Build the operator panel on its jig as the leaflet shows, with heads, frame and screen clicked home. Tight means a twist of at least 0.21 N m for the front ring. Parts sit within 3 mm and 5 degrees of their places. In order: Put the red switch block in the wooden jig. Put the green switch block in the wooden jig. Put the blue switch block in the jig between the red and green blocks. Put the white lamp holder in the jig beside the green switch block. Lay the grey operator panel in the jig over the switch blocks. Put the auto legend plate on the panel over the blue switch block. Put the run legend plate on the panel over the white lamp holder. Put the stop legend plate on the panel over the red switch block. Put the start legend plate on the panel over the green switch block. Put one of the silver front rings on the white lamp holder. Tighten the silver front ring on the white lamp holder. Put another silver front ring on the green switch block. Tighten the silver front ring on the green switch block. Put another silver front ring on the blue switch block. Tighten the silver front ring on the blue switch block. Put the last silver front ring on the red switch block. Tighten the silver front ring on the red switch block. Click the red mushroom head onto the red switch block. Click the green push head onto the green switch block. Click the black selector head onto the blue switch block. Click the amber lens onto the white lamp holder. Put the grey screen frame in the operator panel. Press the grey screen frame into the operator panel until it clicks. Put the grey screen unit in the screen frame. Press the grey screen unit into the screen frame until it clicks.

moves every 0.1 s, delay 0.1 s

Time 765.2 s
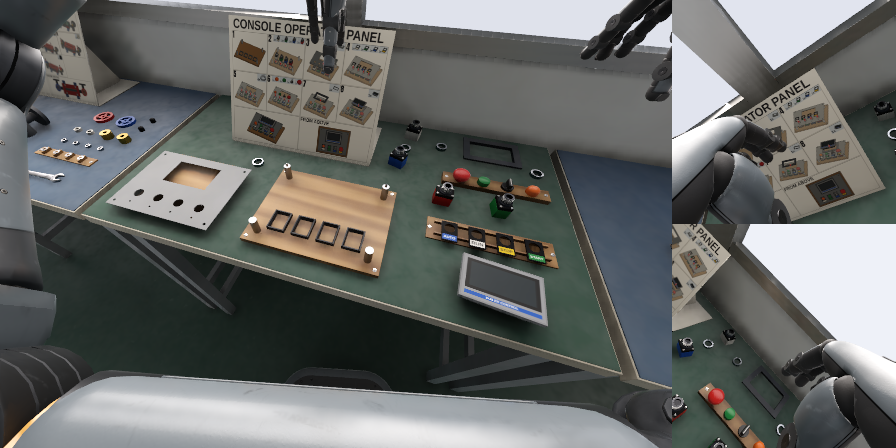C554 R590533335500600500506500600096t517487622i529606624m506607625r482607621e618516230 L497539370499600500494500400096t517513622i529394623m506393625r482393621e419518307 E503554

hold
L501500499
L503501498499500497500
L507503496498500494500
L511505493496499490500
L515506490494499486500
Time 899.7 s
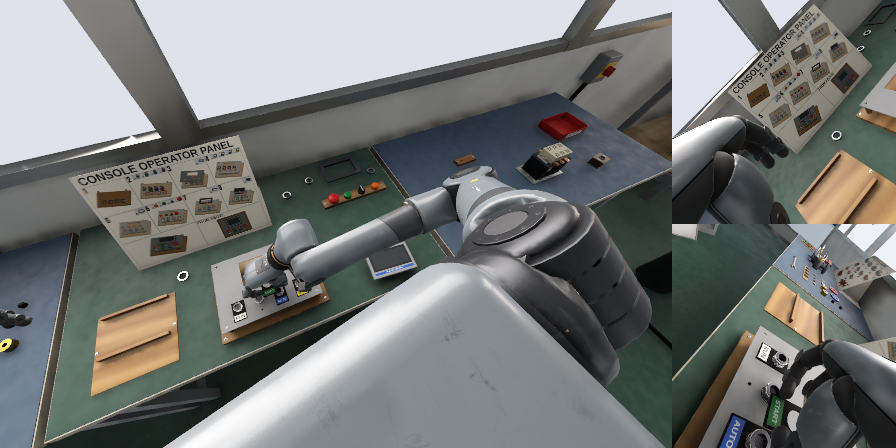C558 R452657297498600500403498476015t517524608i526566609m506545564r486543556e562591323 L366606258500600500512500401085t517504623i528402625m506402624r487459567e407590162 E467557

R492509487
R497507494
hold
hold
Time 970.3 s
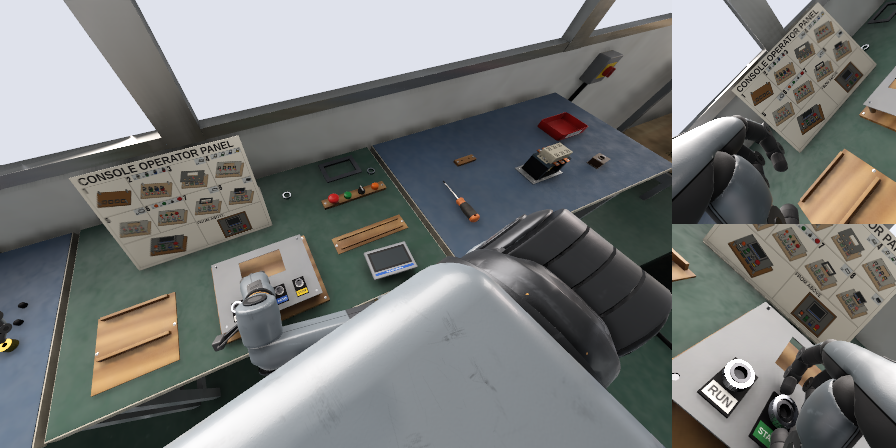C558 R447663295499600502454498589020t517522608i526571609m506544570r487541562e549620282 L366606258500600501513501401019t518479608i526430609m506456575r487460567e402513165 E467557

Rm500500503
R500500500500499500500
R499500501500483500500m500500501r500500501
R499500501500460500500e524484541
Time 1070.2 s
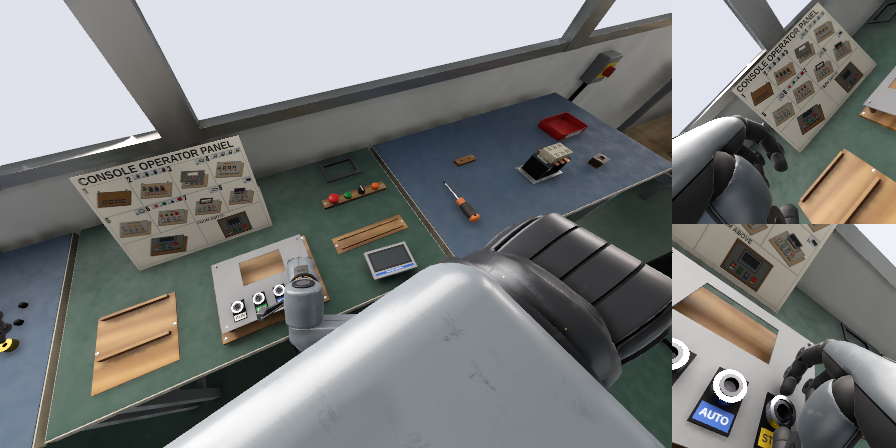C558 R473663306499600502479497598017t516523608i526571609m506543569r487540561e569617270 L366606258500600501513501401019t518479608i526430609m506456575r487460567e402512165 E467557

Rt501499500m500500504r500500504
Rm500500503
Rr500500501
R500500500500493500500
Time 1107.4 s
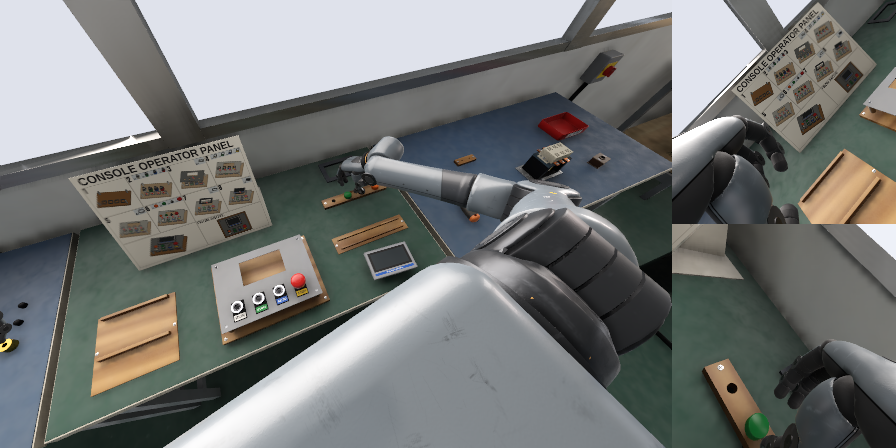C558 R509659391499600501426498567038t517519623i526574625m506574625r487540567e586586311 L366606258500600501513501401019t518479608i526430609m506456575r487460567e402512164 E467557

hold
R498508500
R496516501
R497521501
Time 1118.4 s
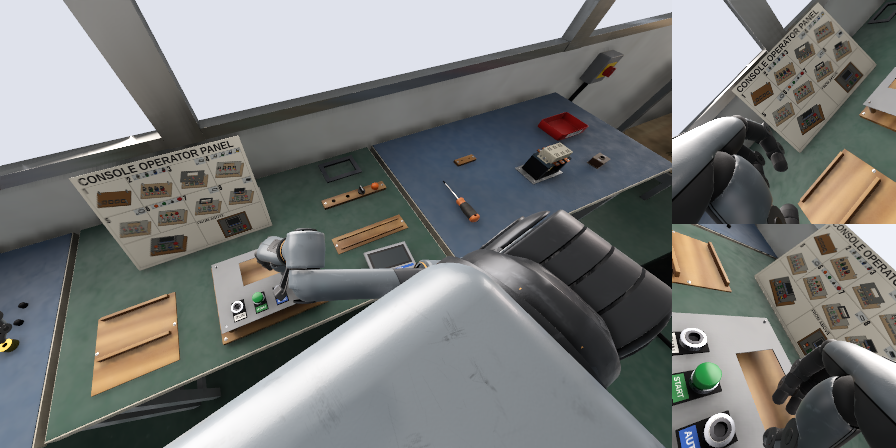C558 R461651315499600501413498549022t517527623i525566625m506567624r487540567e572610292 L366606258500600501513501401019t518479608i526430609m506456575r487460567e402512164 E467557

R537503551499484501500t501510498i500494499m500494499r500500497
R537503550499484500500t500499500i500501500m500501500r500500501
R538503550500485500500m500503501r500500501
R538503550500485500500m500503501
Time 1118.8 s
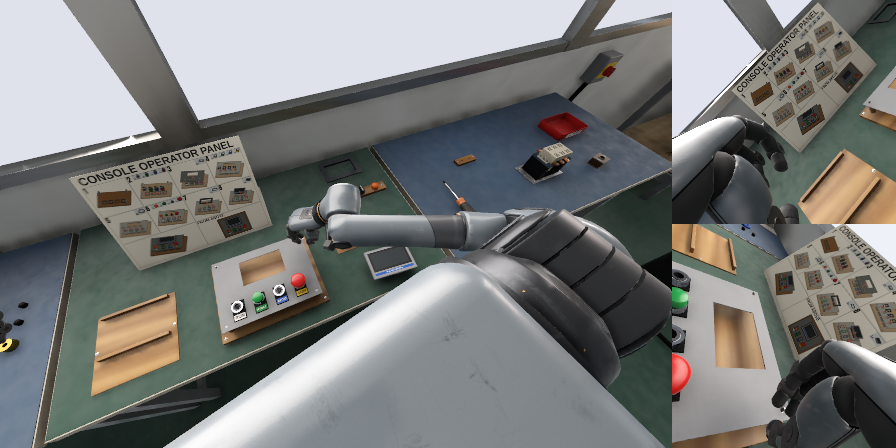C558 R475652334498600501404498529012t518534622i525562624m506563624r487540565e586591306 L366606258500600501513501401019t518479608i526430609m506456575r487460567e402512165 E467557

R538503551499485500500
R538504551499485500500
R538504550499485500500
R537503548499485500500
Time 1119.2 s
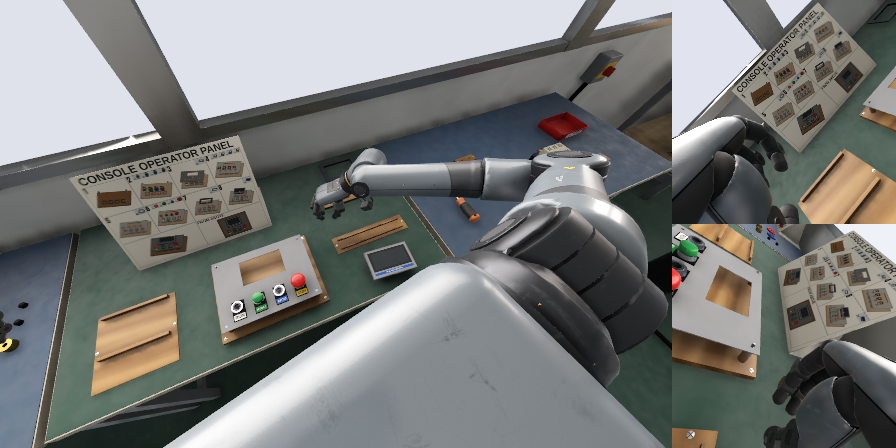C558 R491654356499600501400498506022t517528623i525566624m506566625r487540567e589572317 L366606258500600501513501401019t518479608i526430609m506456575r487460567e402512165 E467557

R536503547499484500500
R537504548500484500500
R535504545500485500500
R531504540500487500500
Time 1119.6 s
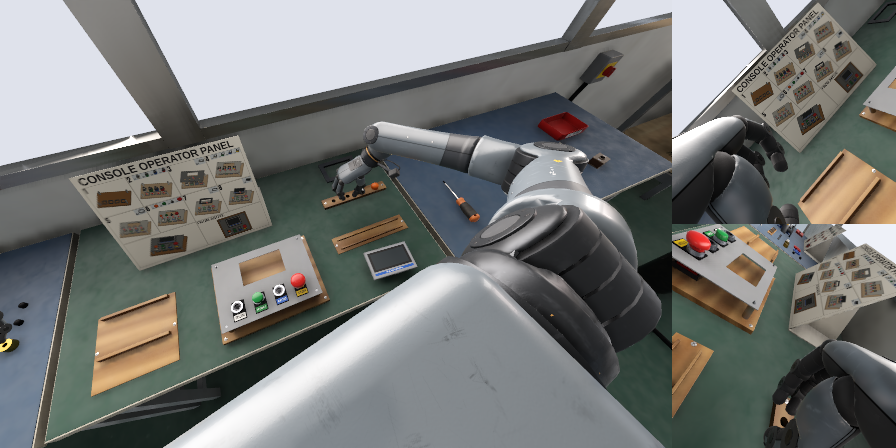C558 R508655378498600500402498483022t517528623i525566624m506566625r487540567e582575322 L366606258500600501513501401019t518479608i526430609m506456575r487460567e402512165 E467557

R525503532500489499500
R517502522500492499500
R510501512500496499500
R505501505
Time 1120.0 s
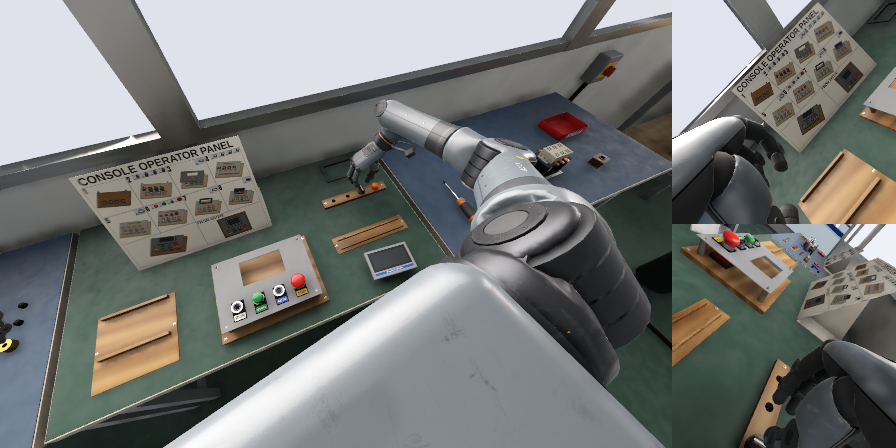C558 R520657394497600499406497465022t517528623i525566624m506566625r487540567e568578329 L366606258500600501513501401019t518479608i526430609m506456575r487460567e402512164 E467557

hold
hold
hold
hold
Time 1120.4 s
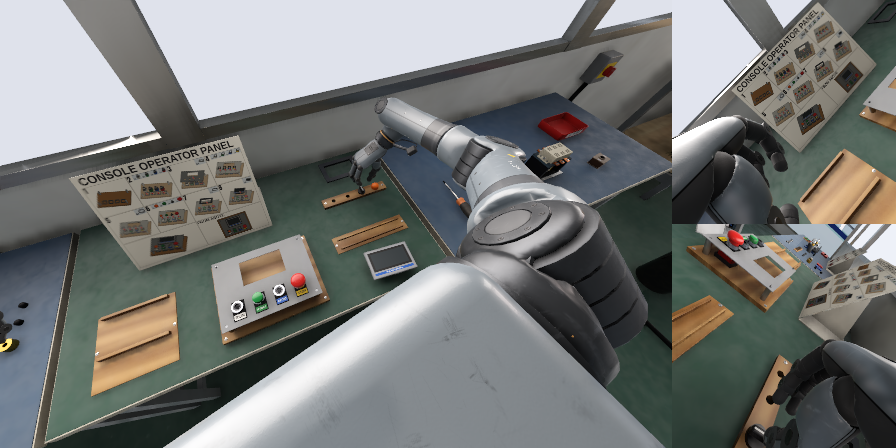C558 R522657396498600499407498463022t517528623i525566624m506566625r487540567e566578330 L366606258500600501513501401019t518479608i526430609m506456575r487460567e402512165 E467557

R499508502500499499500
R499517504
R498522504
R499523502
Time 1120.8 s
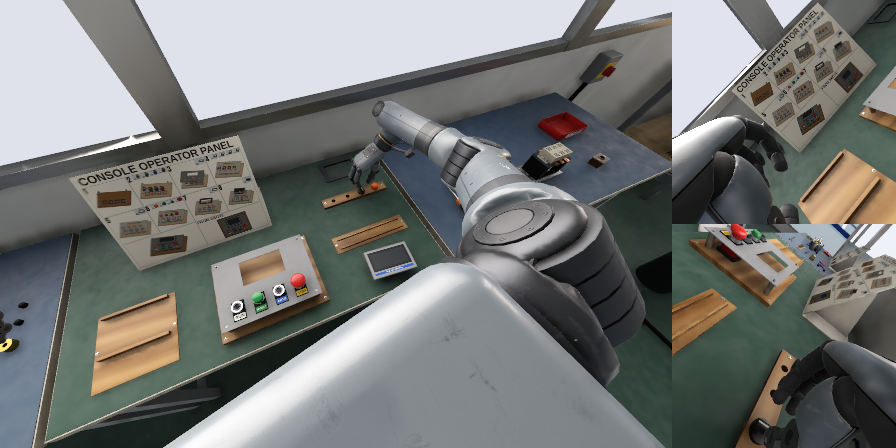C558 R521662397498600499407498462022t517528623i525566624m506566625r487540567e561579331 L366606258500600501513501401019t518479608i526430609m506456575r487460567e402512165 E467557

R499519500
R500512500
R501505500
hold
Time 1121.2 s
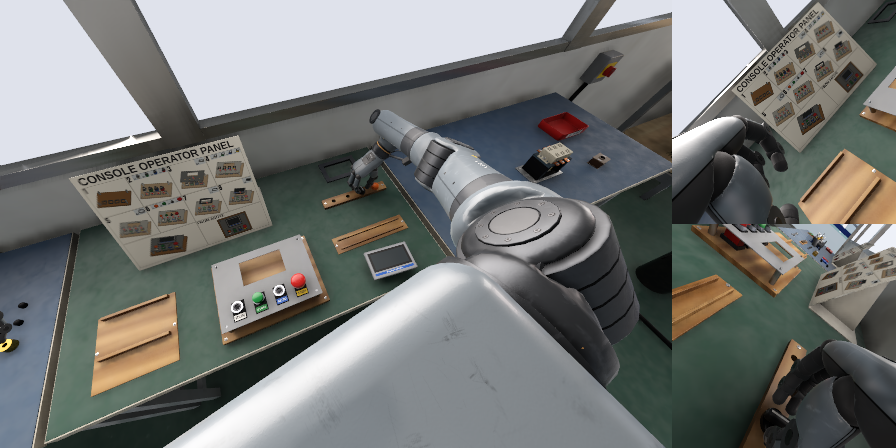C558 R521668397498600499407498462022t517528623i525566624m506566625r487540567e550581333 L366606258500600500513501401019t518479608i526430609m506456575r487460567e402512164 E467557

hold
R500501500t500502500i500498500m500497500
Rt500504500i500496500m500495500
Rm500495500
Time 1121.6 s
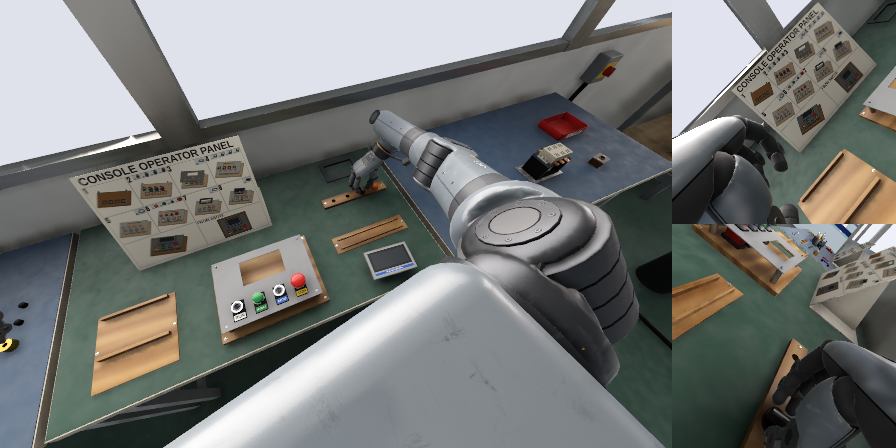C558 R521669397499600500407498462020t517529623i525565624m506564625r487540567e549581333 L366606258500600501513501401019t518479608i526430609m506456575r487460567e402512164 E467557

Rt500503500i500496500m500495500
Rt500503500i500496500m500495500
Ri500496500m500495500
Rt500503500i500496500m500495500
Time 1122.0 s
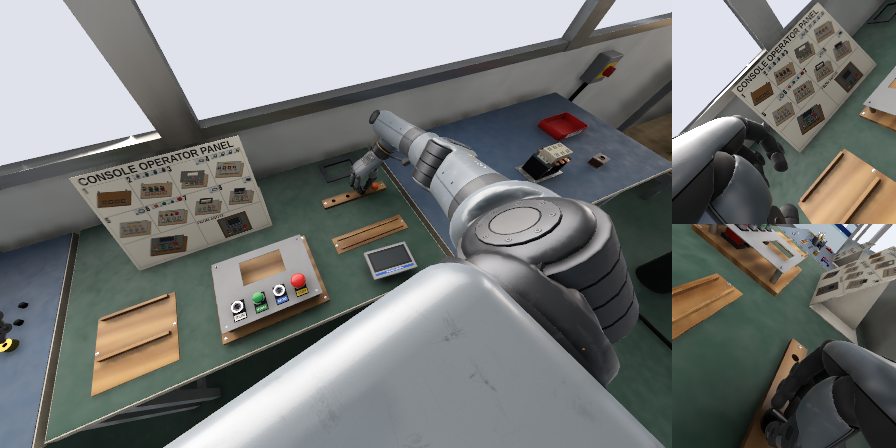C558 R521669397499600500407499462010t517533623i525560624m506558625r487540567e549581333 L366606258500600501513501401019t518479608i526430609m506456575r487460567e402512165 E467557

Rt500503501i500496500m500495500
Rt500499500i500499500m500499499
Rt501510497i500495498m500494497r500500499
Rt502522491i499490496m500489494r500500497
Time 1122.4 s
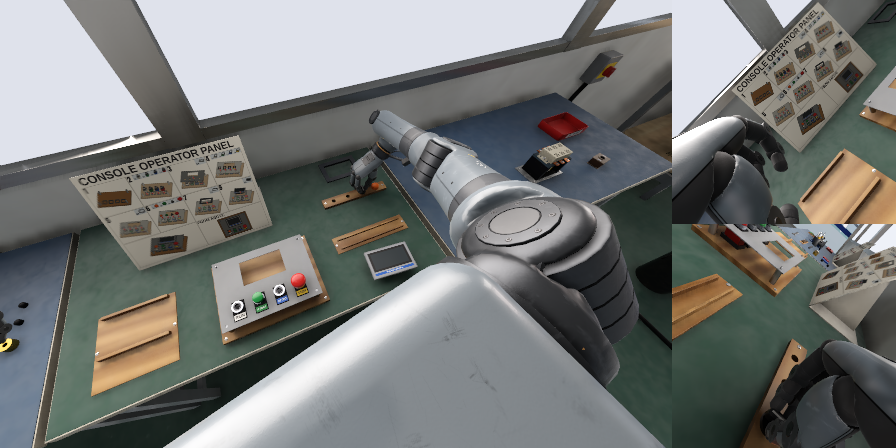C558 R521669398499600500407499462007t517533624i524558625m506555625r487540567e549581333 L366606258500600501513501401019t518479608i526430609m506456575r487460567e402512165 E467557

Rt503530486i499485494m500485492
Rr500500497
Ri499484493m500484491r500500497
Rr500500497
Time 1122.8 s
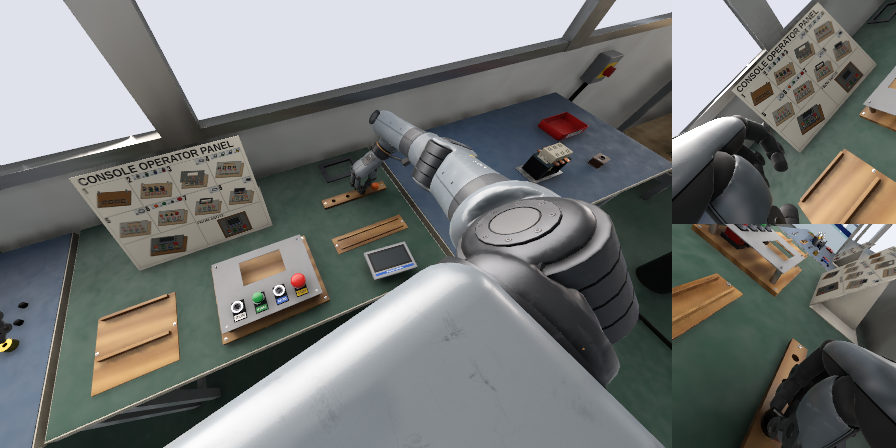C558 R521669397499600500407498462003t517537622i524557624m506555624r487540563e549581333 L366606258500600501513501401019t518479608i526430609m506456575r487460567e402512164 E467557

Rr500500497
hold
Rr500501497
hold
hold
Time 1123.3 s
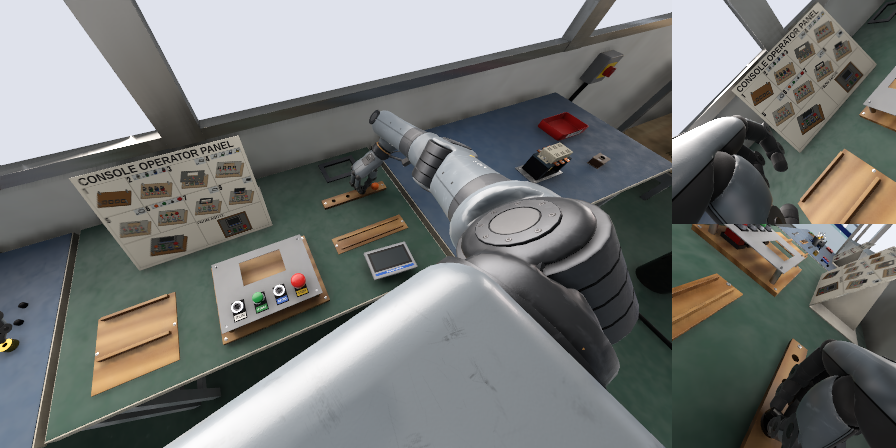C558 R521669397498600500407498462003t517537622i524557624m506555624r487540559e549581333 L366606258500600501513501401019t518479608i526430609m506456575r487460567e402512164 E467557

R501494501r500501499
R500488500
R495482494
R487480486500499500500e541495491
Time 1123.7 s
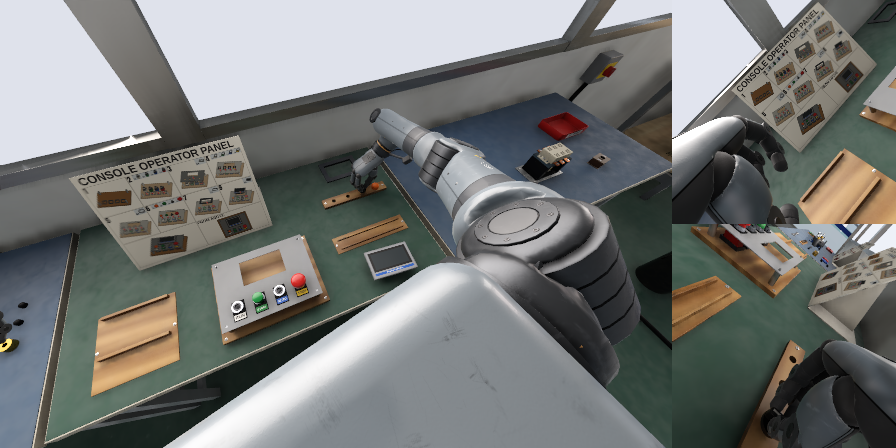C558 R521667397499600500407499462003t517537622i524557624m506554624r487542557e554581332 L366606258500600500513500401019t518479608i526430609m506456575r487460567e402512164 E467557

R478482476e538493490
R469487467500498500500e532495489
R461490459e526497489
R458491456500498501500e519497492
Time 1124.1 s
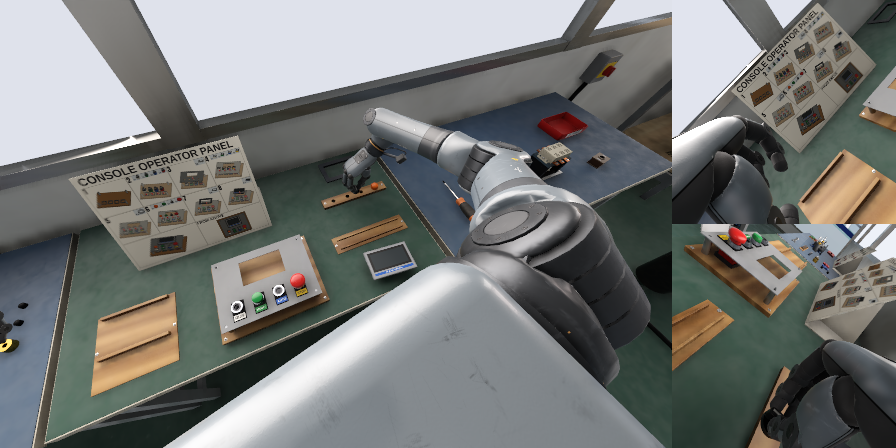C558 R514660390500600500408499461003t517537622i524557624m506554624r487542557e570579327 L366606258500600501513501401019t518479608i526430609m506456575r487460567e402513164 E467557

R458492455500497501500
R458493454499497501500
R458494454499498501500
R459494454500498500500
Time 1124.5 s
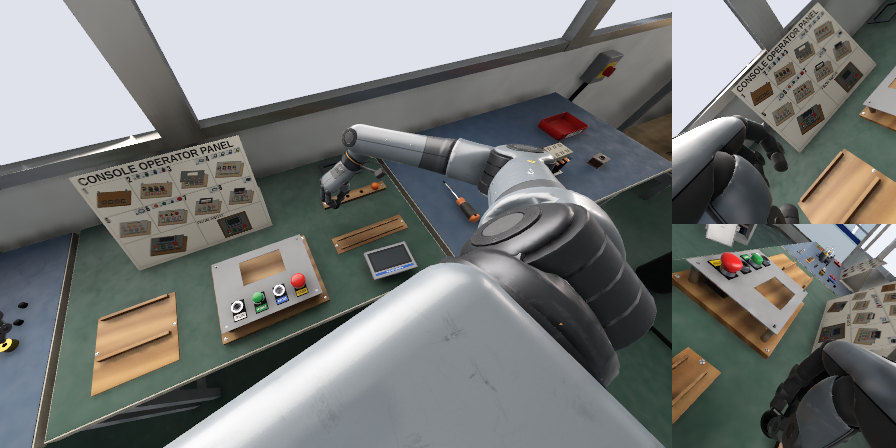C558 R494656368499600500409499458003t517537622i524557624m506554624r487542557e576578324 L366606258500600500513500401019t518479608i526430609m506456575r487460567e402512165 E467557

R459494454500498500500
R459493454500498501500
R462493453500497501500e490506502
R465494450
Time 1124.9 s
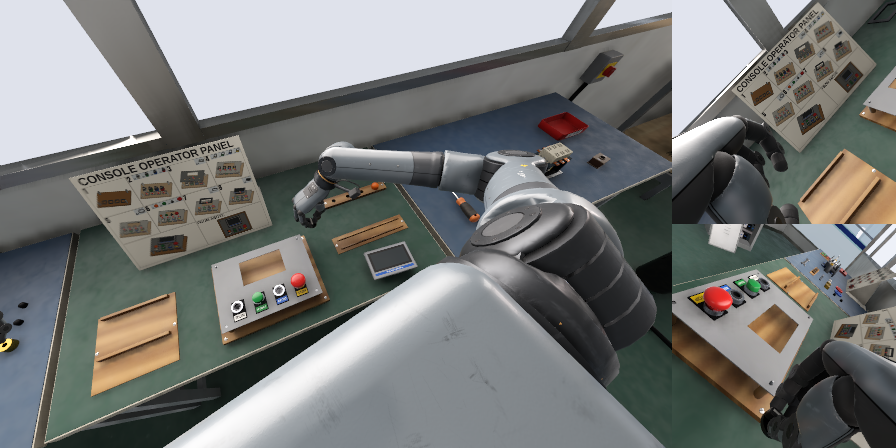C558 R477653348499600500411499455003t517537622i524557624m506554624r487542557e574581324 L366606258500600501513501401019t518479608i526430609m506456575r487460567e402512165 E467557

R470494448500498500500
R474494445500498500500
R481494442500498501500
R489496443500498501500
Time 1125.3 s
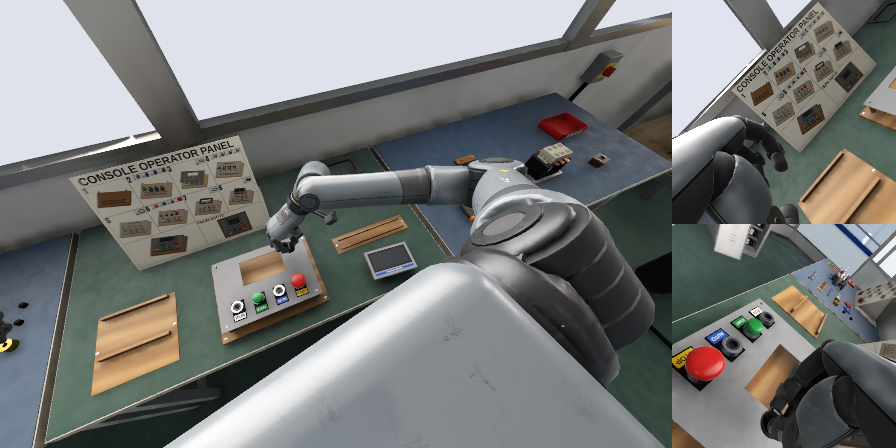C558 R464651328500600500412499452003t517537622i524557624m506554624r487542557e569585324 L366606258500600500513500401019t518479608i526430609m506456575r487460567e402512164 E467557

R494499450500498500500
R496502460499498500500
R498508474
R499511487500499500500
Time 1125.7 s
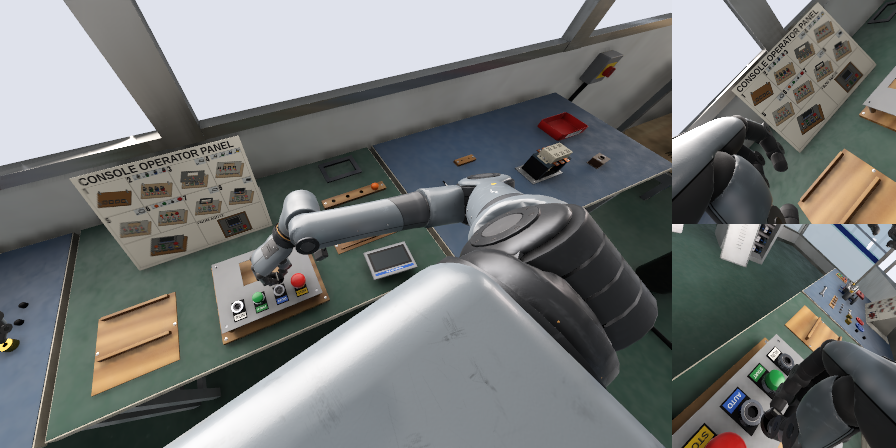C558 R459650303499600500414499450003t517537622i524557624m506555624r487542557e568591320 L366606258500600501513501401019t518479608i526430609m506456575r487460567e402512165 E467557

R500508495
hold
hold
hold
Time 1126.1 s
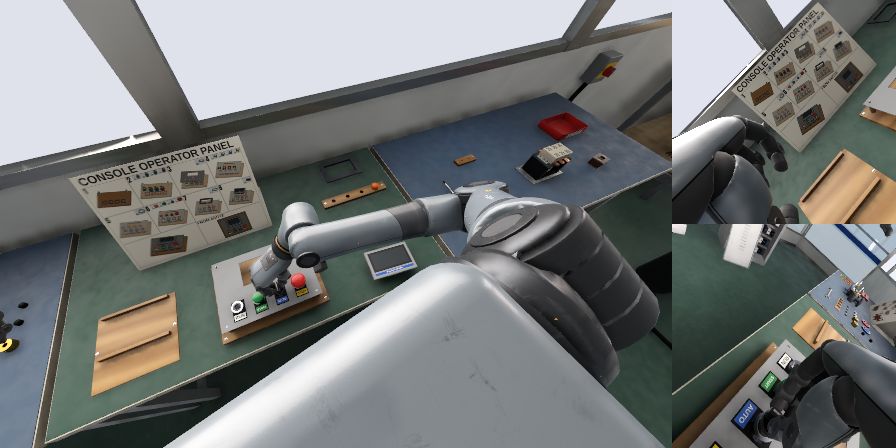C558 R459653299499600500414499449003t517537622i524557624m506555624r487542557e568593319 L366606258500600501513501401019t518479608i526430609m506456575r487460567e402512165 E467557

R500501500499500501500
R501502499
R501502499
R501503500
R500503500
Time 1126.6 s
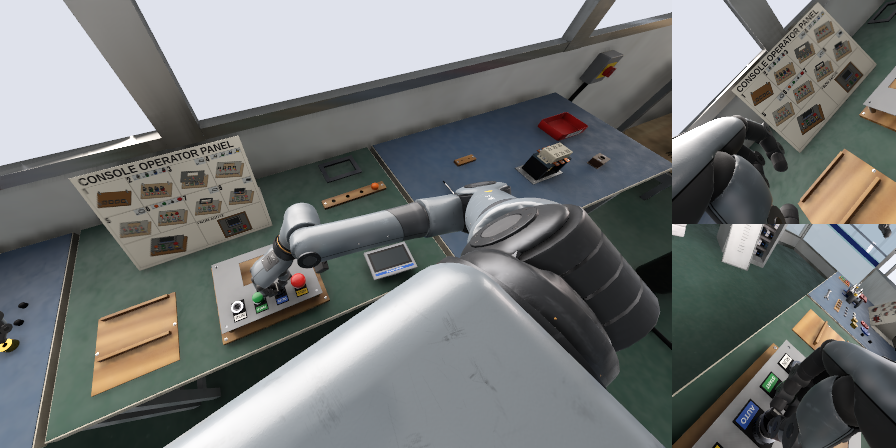C558 R459653299498600499414498449003t517537622i524557624m506555624r487542557e568594318 L366606258500600501513501401019t518479608i526430609m506456575r487460567e402512165 E467557

R500503500
R500503500
R501504500
R501505500
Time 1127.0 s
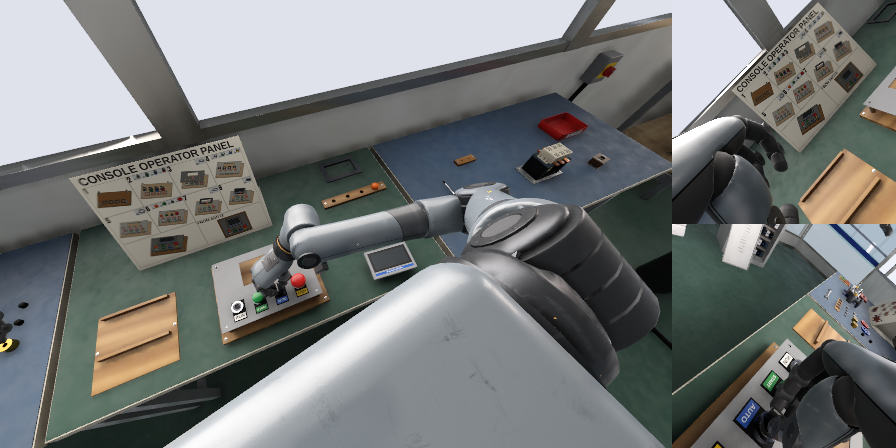C558 R459654299498600499414498449003t517537622i524557624m506554624r487542557e568594318 L366606258500600501513501401019t518479608i526430609m506456575r487460567e402512165 E467557

R501506500
R501506500
hold
hold
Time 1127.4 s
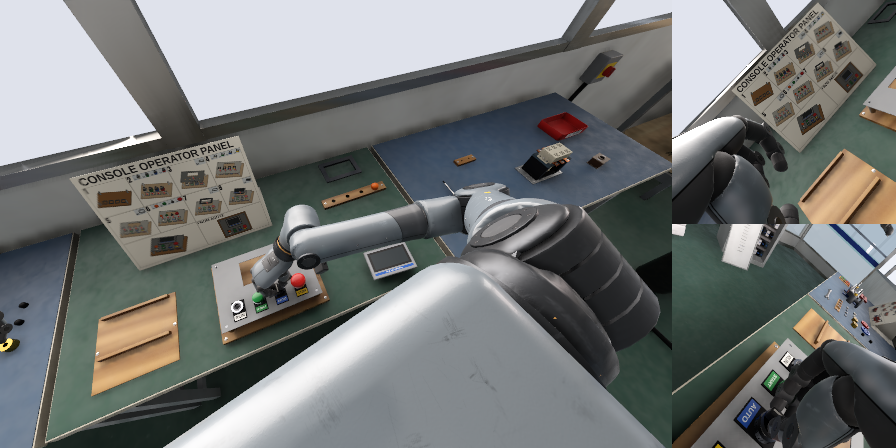C558 R459655299498600499414497449003t517537622i524557624m506554624r487542557e568594318 L366606258500600501513501401019t518479608i526430609m506456575r487460567e402512165 E467557

R501506500
R501507500
R502509500
R502511500
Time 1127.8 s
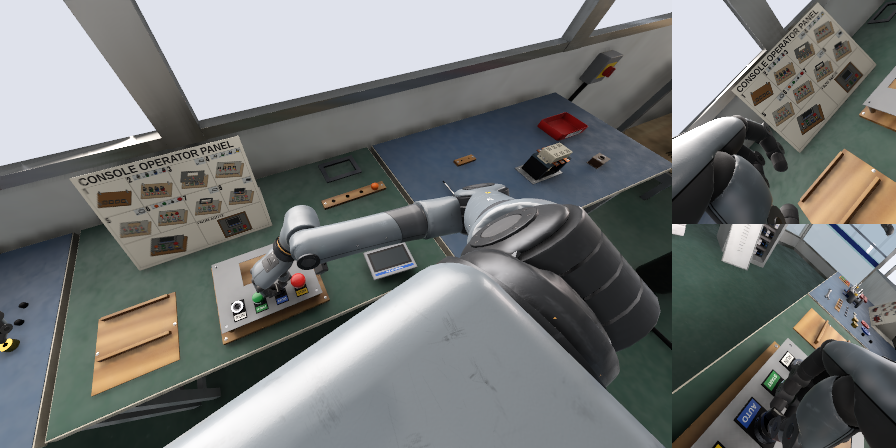C558 R459655299498600499414497449002t517537622i524557624m506554624r487542557e567594318 L366606258500600501513501401019t518479608i526430609m506456575r487460567e402512165 E467557

R501510500
R501509500
hold
hold
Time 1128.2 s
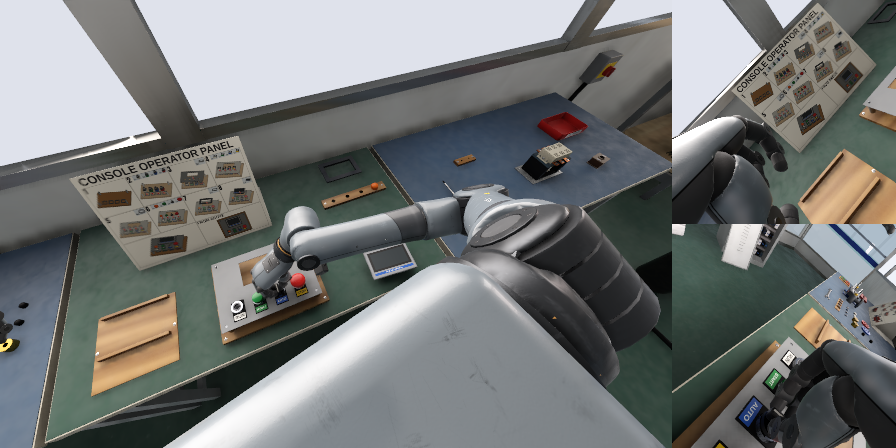C558 R459656299497600499414497449003t517536622i524556624m506554624r487542557e567595318 L366606258500600501513501401019t518479608i526430609m506456575r487460567e402512165 E467557

hold
R501510500
R502511500
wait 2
R501506500
R501502500
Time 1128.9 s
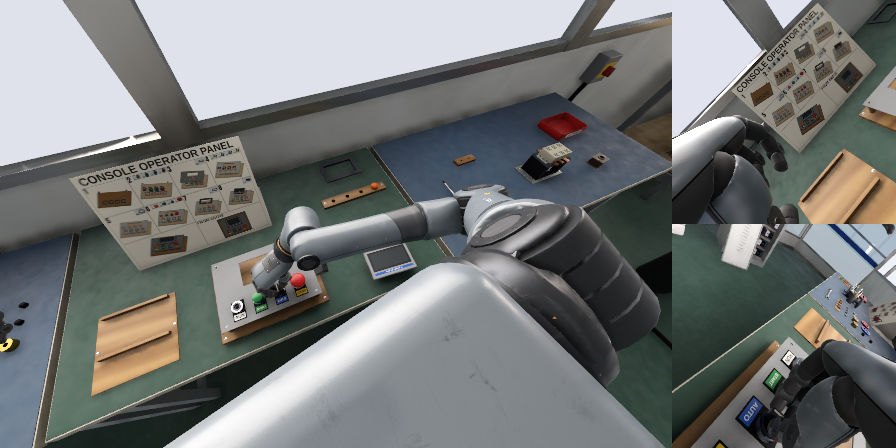C557 R459656300497600499414497449003t517536622i524556624m506554624r487542557e567595318 L366606258500600501513501401019t518479608i526430609m506456575r487460567e401512165 E467557

R501499500
R501497500
R501497500
R501497500
hold
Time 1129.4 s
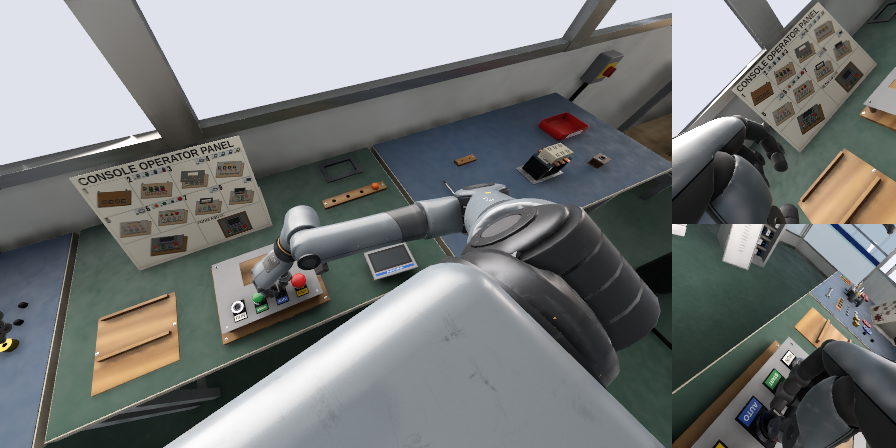C558 R459656299498600499414498449003t517536622i524557624m506554624r487542557e568594318 L366606258500600500513500401019t518479608i526430609m506456575r487460567e402512164 E467557

hold
R501499500t502518494i499491497m500490496
R501500500t500503499i500498499m500498499
Rt500499500i500501500m500501500
Rt500499500i500501500
R500501500t500498500i500501500m500501500
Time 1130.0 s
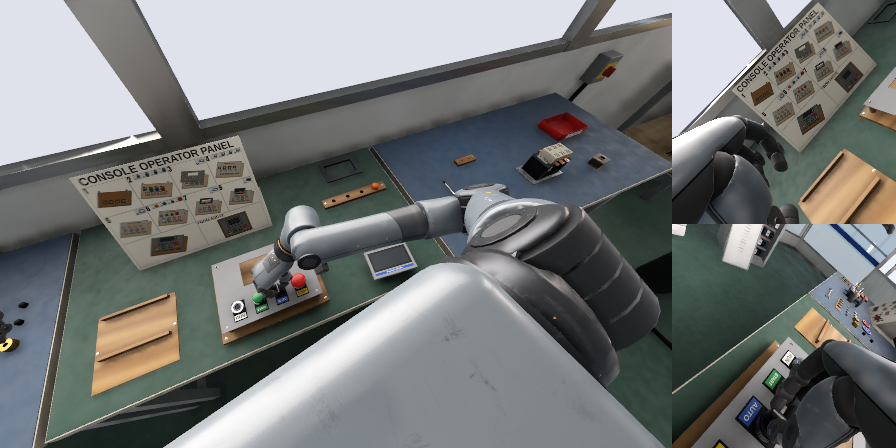C558 R459656299498600499414498449007t517534623i525559625m506556625r487542557e568594318 L366606258500600501513501401019t518479608i526430609m506456575r487460567e402512165 E467557

Rt500498500i500502500m500502500
Rt500494500i501506500m500509499r500499503
Rm500510499r500499505
Rt500497501m500506500r500498506
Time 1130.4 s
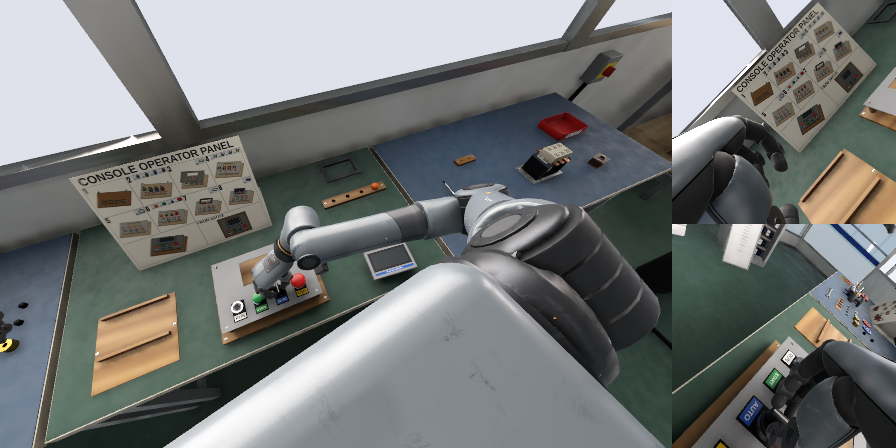C558 R459656299498600499414498449012t517532623i525561625m506560625r487542558e568594318 L366606258500600501513501401019t518479608i526430609m506456575r487460567e402512165 E467557

R500496500r500499506
R500490500
R503485504500501500500m500499500
R509484512500504500500r500500501
